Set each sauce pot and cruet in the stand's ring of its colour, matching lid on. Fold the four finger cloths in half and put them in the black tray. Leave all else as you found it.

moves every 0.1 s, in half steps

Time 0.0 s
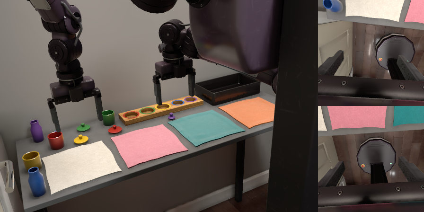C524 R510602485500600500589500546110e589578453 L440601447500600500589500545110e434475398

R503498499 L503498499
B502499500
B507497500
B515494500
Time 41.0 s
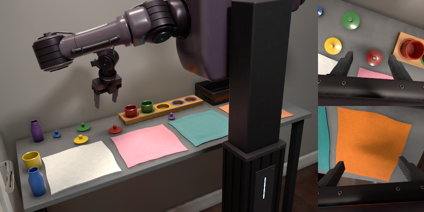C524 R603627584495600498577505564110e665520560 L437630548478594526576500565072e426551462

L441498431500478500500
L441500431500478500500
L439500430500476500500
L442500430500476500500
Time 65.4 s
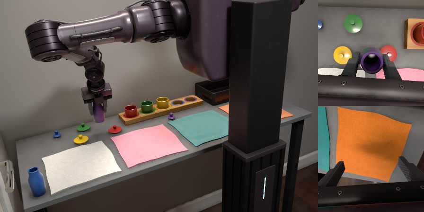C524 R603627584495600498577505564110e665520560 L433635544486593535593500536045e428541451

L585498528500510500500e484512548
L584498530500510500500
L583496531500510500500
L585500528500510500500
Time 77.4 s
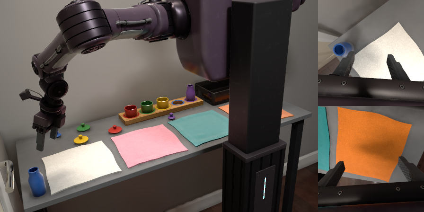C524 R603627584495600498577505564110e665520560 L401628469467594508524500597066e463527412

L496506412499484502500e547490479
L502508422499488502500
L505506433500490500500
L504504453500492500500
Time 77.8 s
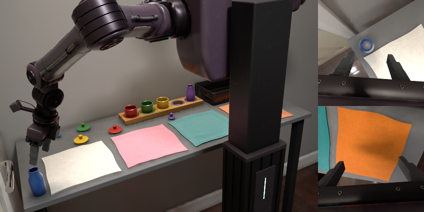C524 R603627584495600498577505564110e665520560 L402630453466594505515500599066e472525408

L503502472
L502500487
hold
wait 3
L503500499
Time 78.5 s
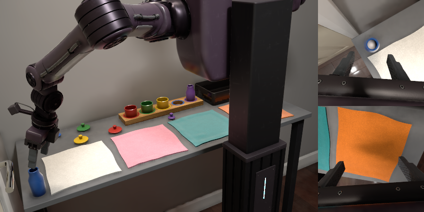C524 R603627584495600498577505564110e665520560 L402630451466594505515500599066e474525408

L504500500
hold
hold
hold
L498504499
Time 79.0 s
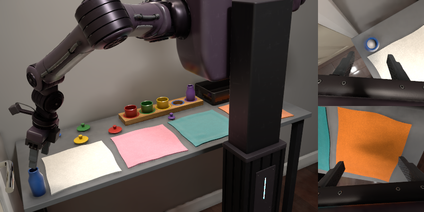C524 R603627584495600498577505564110e665520560 L402630451466594505515500599066e474524408

L496512500
L493522501
L490532502
L486542502
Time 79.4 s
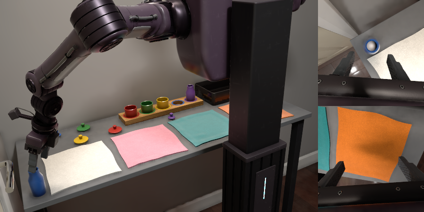C524 R603627584495600498577505564110e665520560 L401635451466594505515501599066e471527409

L483546503500498500500
L483548503
L485546503
L487542503e474526511
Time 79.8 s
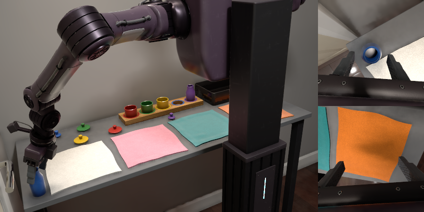C524 R603627584495600498577505564110e665520560 L396646452466594504514501599066e463531412

L490536502
L494524499
L498512499
L500504500
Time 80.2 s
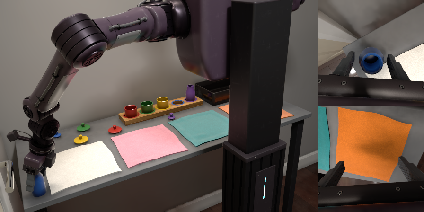C524 R603627584495600498577505564110e665520560 L395652452466594504514501599066e459535414

hold
hold
L501498498502500501496
hold
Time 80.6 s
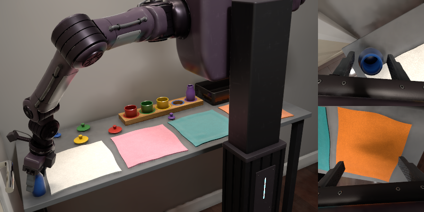C524 R603627584495600498577505564110e665520560 L394653452466594505514500599066e459535414

hold
hold
hold
L503500499500500500496
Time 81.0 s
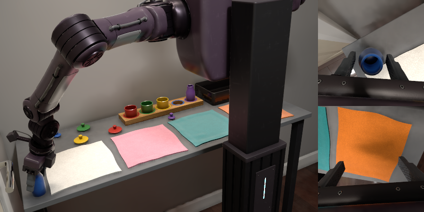C524 R603627584495600498577505564110e665520560 L394653452466594505514500599062e459535414

hold
L503498499500500500496
hold
L501498498500500500496
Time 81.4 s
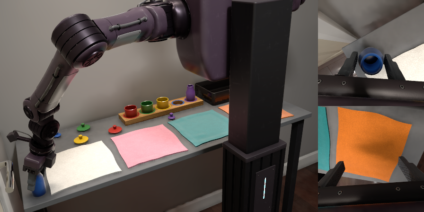C524 R603627584495600498577505564110e665520560 L395653453466594505514500599050e459535414

hold
L503498499500500500496
hold
L501498498500500500496
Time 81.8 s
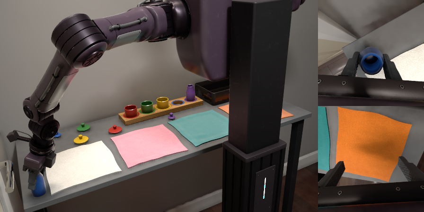C524 R603627584495600498577505564110e665520560 L395653452466594505514500599045e459535414

hold
L500500500500500500496
hold
hold
L503490504
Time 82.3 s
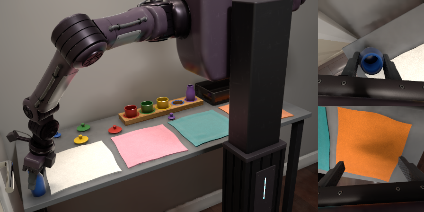C524 R603627584495600498577505564110e665520560 L395652453466594504514500599045e459535414

L505478507500502500500
L510462516500504500500
L517450529500508500500
L525456551500512500500
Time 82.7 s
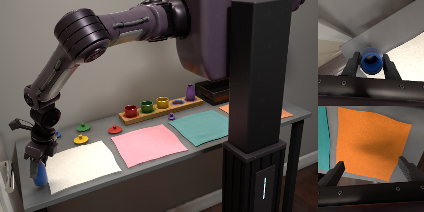C524 R602627584495600498577505564110e665520560 L396645457467594506517500598045e461532412

L534472569500516500500
L535484581500518500500
L537488582500518500500e477508513
L538490583500518500500e474512516
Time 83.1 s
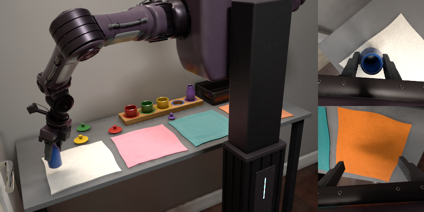C524 R603627584495600498577505564110e665520560 L405641476468594510531500595045e458532414

L539490581502518501500e468512519
L540490579502518501500e464512522
L542492580500518500500e459512531
L545494579500518500500e455512535
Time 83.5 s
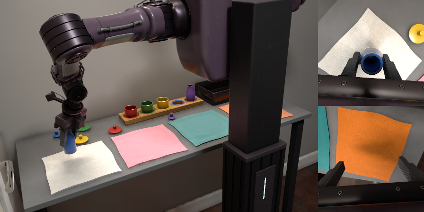C524 R603627584495600498577505564110e665520560 L412639492469594514543500590045e451534420

L546496577501518498500e455512540
L548494577501518498500e457514545
L552496574500518500500
L556496571502518501500
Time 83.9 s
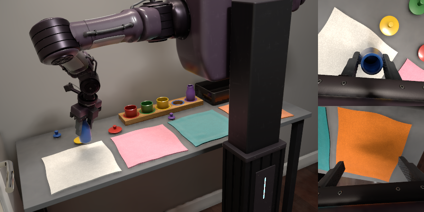C524 R603627584495600498577505564110e665520560 L423639509472594518555500584045e440537429

L559496569500520500500
L564494564500520500500
L568496560500518500500
L571496554500518500500
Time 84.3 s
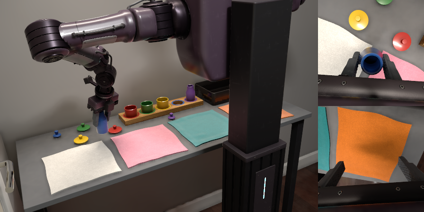C524 R603627584495600498577505564110e665520560 L439638526475594523568500574045e431539444

L572496553500518500500
L575496552500516500500
L575496552500516500500e474512603
L576496550500518500500e483510608
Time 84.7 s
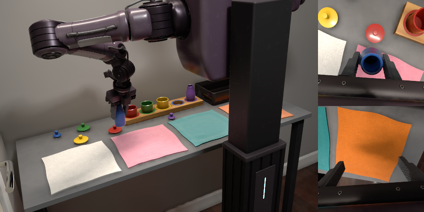C524 R603627584495600498577505564110e665520560 L455637538478594526577500564045e424543464

L576496548501516498500e492508608
L576498546501516498500e502508611
L575496547500516500500e511512614
L575496547500516500500e522514610
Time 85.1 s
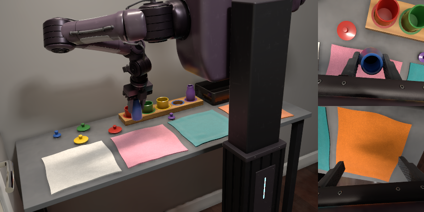C524 R603627584495600498577505564110e665520560 L470637547481594528583500555045e424545489

L576498548500516500500
L576498548502516501500e537534591
L576496548502514501500e539558572
L575498547501514498500e546564560
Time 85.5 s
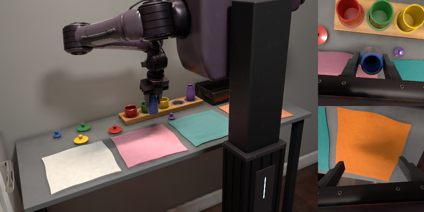C524 R603627584495600498577505564110e665520560 L489637560485594530590500544045e432553510

L572498548501516498500e548544560
L570498552500516500500e550510573
L571498554500514500500e555476582
L570500556502514501500e556464578
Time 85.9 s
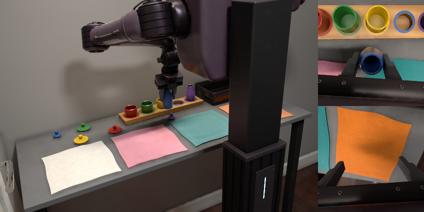C524 R603627584495600498577505564110e664520560 L505637572489594532594500533045e443556526

L567502554502516501500e557484561
L564504555501516498500e553500545
L558508559501514498500
L537512568501510498500
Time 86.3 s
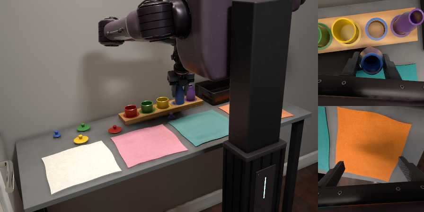C524 R603627584495600498577505564110e665520560 L518639586492594533597500522045e456554537

L516516574
L496518570e524516510
L482518556502502501500
L481512537
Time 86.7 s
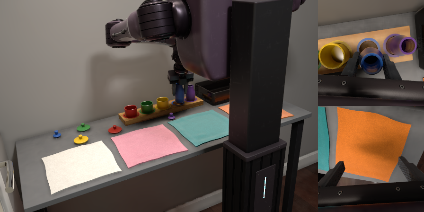C524 R603627584495600498577505564110e665520560 L517644601493594533598500521045e461557540

L485506521
L492502507
hold
L499498497
hold
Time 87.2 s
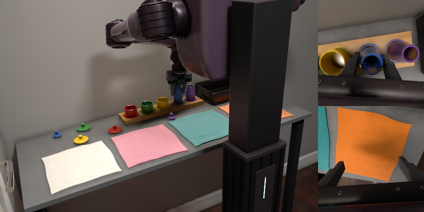C524 R603627584495600498577505564110e664520560 L516644603493594533598500521045e461557540

hold
hold
L497498496
L496498494
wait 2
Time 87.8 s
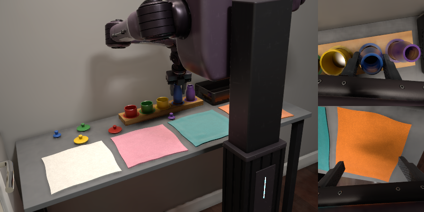C524 R603627584495600498577505564110e665520560 L516644602493594533598500521045e461557540

hold
L501500498
L500504500
L498508499
L499508497
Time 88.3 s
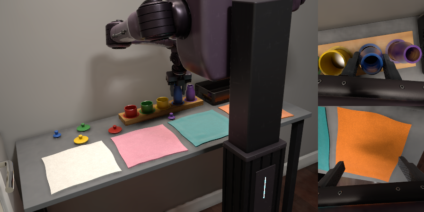C524 R603627584495600498577505564110e665520560 L516645603493594533598500521045e461558540

L499508497
L499508497
L499510497
L499510497
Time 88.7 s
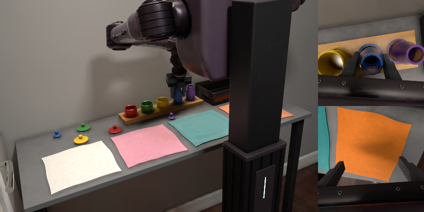C524 R603627584495600498577505564110e665520560 L516648603493594533598500521045e462559540

L499508497
L499508497
L499508497
L499508497
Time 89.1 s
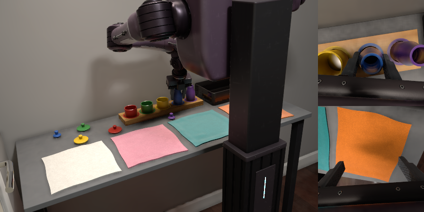C524 R603627584495600498577505564110e665520560 L516651603493594533598500521045e462560540

L499506497
L499498497
hold
hold
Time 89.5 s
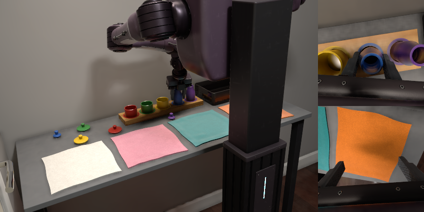C524 R603627584495600498577505564110e665520560 L516651603493594533598500521045e462560540

hold
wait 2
L499498497500500500514
L499498497500500500513
hold
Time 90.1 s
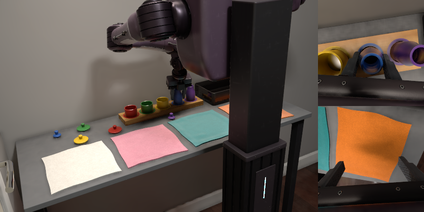C524 R603627584495600498577505564110e665520560 L516651603493594533598500521049e462560540

hold
hold
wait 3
L501496494
L503490486
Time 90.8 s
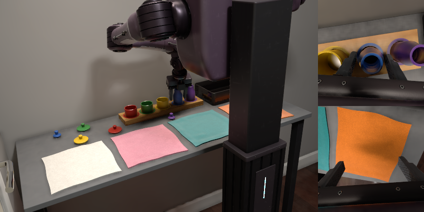C524 R603627584495600498577505564110e665520560 L516650603493594533598500521058e462560540

L506482476
L508474466
L509472455
L506472449
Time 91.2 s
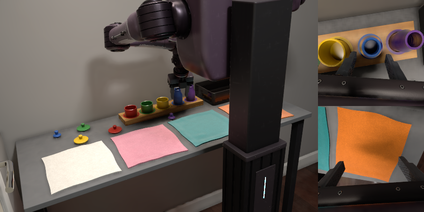C524 R603627584495600498577505564110e665520560 L518646596493594534598500521058e459559538

L500478444498500499500
L492484442496502500500e477492488
L484488440492506498500e475492483
L478490442487506498500e466492478
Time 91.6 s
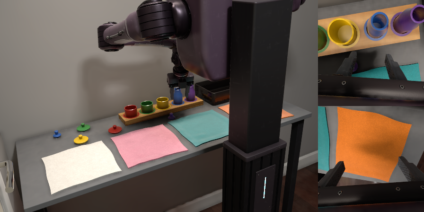C524 R603627584495600498577505564110e665520560 L516642583494595531598500519058e454558535

L473496443487506498500e468496475
L469500446489506499500e465496471
L468504452492506498500e468496470
L472508463492504498500
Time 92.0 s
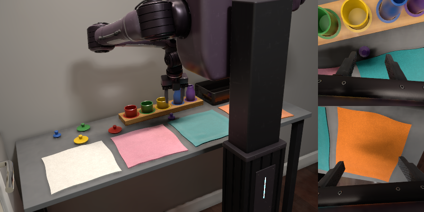C524 R603627584495600498577505564110e665520560 L510642572497597523599500514058e446557528

L479508476
L488506485498502499500
hold
L498500495
